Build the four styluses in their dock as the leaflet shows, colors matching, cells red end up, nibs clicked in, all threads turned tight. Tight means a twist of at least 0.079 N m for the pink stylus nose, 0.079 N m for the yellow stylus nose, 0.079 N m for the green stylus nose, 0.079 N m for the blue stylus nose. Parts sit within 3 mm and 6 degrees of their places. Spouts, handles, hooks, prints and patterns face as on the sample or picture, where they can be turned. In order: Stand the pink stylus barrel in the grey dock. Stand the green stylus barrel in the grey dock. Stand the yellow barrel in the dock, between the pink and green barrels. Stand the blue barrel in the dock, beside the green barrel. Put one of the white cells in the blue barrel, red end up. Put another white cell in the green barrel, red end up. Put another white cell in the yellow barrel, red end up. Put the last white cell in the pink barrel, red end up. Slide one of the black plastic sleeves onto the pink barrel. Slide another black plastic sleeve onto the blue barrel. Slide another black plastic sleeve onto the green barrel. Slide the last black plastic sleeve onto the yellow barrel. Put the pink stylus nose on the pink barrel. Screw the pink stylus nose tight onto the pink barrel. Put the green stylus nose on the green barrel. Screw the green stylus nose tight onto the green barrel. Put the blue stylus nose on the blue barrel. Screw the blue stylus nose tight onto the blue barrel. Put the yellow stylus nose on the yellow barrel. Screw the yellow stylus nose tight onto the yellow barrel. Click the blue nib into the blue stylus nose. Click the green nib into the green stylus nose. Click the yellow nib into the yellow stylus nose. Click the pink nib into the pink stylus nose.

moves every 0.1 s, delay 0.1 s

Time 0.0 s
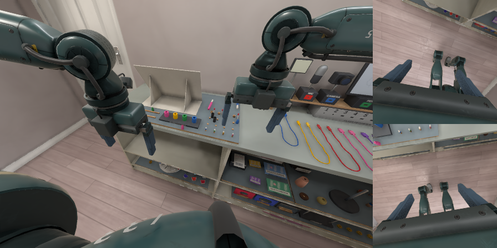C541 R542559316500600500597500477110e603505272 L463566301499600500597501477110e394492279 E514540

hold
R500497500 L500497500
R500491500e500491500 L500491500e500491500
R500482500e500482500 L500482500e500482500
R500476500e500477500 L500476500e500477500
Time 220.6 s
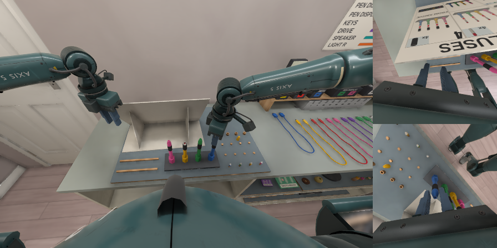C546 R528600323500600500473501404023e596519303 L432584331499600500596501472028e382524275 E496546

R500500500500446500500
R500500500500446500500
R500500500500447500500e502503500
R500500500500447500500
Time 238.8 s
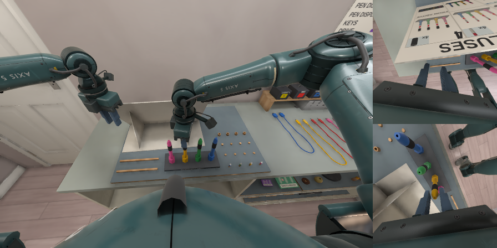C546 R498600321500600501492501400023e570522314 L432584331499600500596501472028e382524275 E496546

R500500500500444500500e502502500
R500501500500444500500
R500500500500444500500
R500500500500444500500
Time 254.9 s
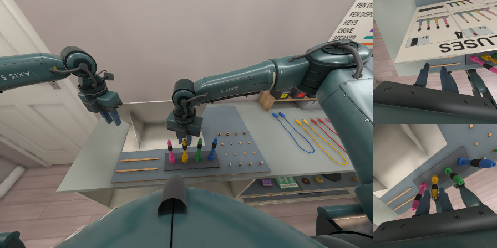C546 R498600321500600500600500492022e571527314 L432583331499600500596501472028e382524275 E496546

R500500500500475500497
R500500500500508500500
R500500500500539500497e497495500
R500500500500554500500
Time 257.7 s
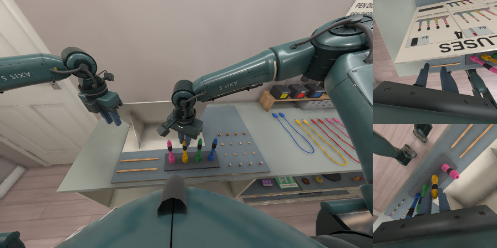C546 R498600321500600501418500557016e567516312 L432584331499600500596501472028e382524275 E496546

R500500500500521500500
R500500500500521500500
R500500500500521500500
R500500500500521500500
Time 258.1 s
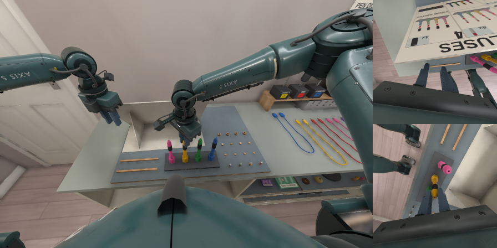C546 R498600321500600501440500580016e567515312 L432584331499600500596501472028e382524275 E496546

R500500500500520500500
R500500500500513500500
hold
hold
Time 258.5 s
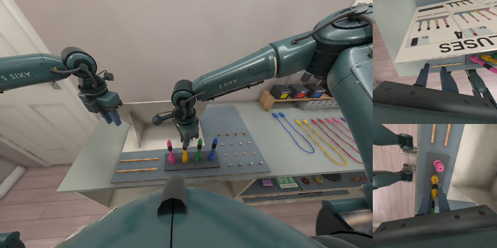C546 R498600321500600501456499590015e566514312 L432584331499600500596501472028e382524275 E496546

R500500500500507500500
R500501500500513500500
R500501500500516500500
R500501500500515500500
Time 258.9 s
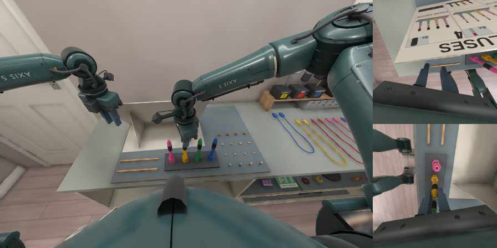C546 R498600321500600501470499595015e566514312 L432584331499600500596501472028e382524275 E496546

R500501500500509500500
R500501500500504500500
hold
hold
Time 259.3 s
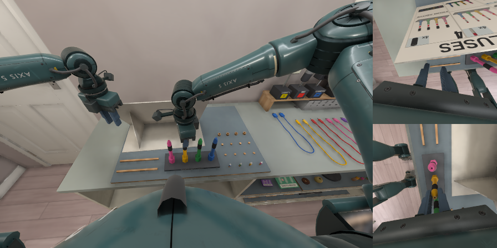C546 R498600321500600501478499598015e566513312 L432584331499600500596501472028e382524275 E496546

R500500500500490500500e500498499
R500500500500480500500
R500500500500476500500
R500500500500478500500
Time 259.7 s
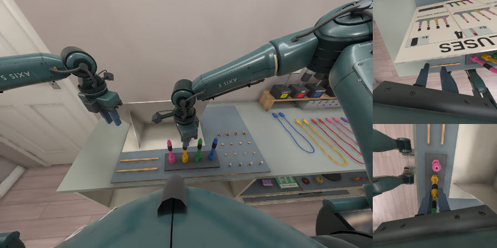C546 R498600321500600501457499590015e566513312 L432583331499600500596501472028e382524275 E496546

R500500500500484500500
R500500500500490500513
R500500500500495500500
hold
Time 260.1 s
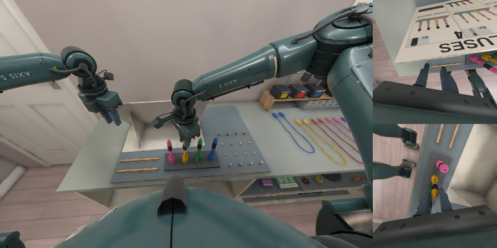C546 R498600321500600501442500581028e566514312 L432583331499600500596501472028e382524275 E496546

hold
R500499500
R502490500
R505479500500499500500
R516469498500497500500
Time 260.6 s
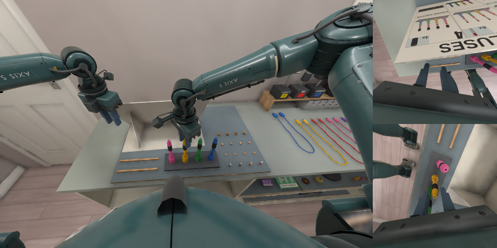C546 R499598321500600501442500581028e567513311 L432583331499600500596501472028e382524275 E496546

R529466496500496500492
R541476495500495500500
R548489493500494500500
R550503493500493500500
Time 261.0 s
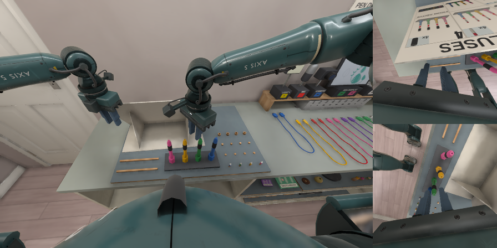C546 R510586320500600501437499578020e580508306 L432583331499600500596501472028e382524275 E496546

R549513494499493499500e543507480
R546522495499494499500
R541529495500495499500
R537536495500495499500
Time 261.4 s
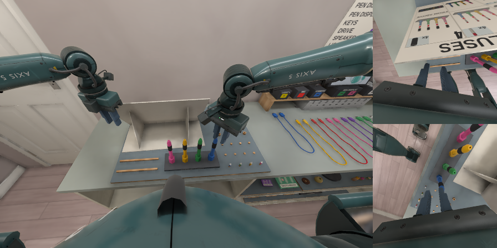C546 R531591317500600501430500571020e600511297 L432583331499600500596501472028e382524275 E496546

R532540496500495500500e524528489
R525544497500497500500e519534493
R519547497500498500500e514537496
R512542499e507531499
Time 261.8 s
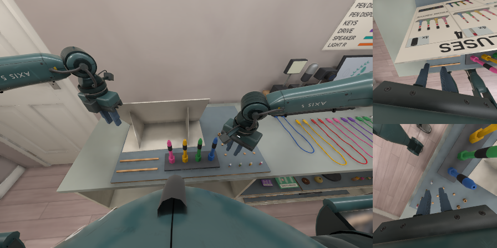C546 R546610315500600500425500566020e612527292 L432584331499600500596501472028e382524275 E496546

R507535499500499500500
R503525500
R501517500
R500509500e499509501
